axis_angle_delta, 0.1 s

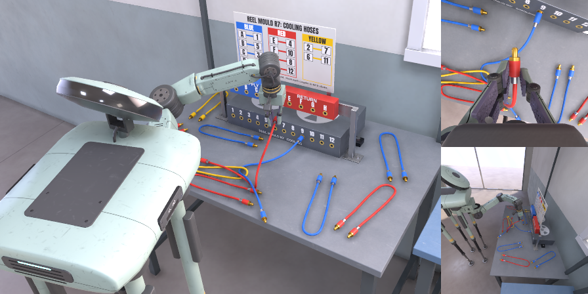R 727 -232 221, 19 1 -98, 1 -100 -1, 16. Base. Camera -675 -620 1210, 73 32 -60, 32 -94 -11

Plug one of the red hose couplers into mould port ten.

position: 2.4 -3.7 -3.9; rotation: -0.07 -0.05 -1.00 8.1; gripper: 0.7
base: 0.0 0.0 0.0
